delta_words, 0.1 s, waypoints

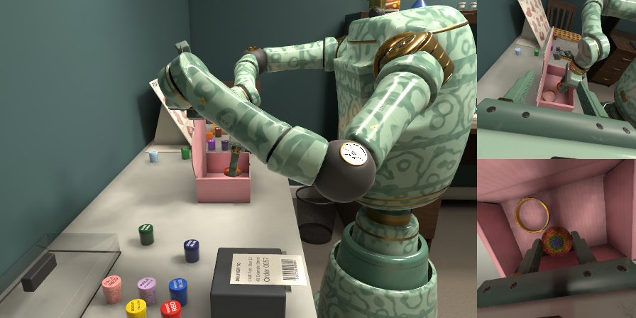R -21 367 951, -17 99 1, 3 -1 100, 51. L -85 153 790, 1 38 93, 100 0 -2, 75. Base. Camera 1207, 0 33 94, 100 1 0

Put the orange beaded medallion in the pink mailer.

R left 1 down 19 away 2 tipnear 1 ccw 1 tipleft 1 close 6 L right 0 B500500500
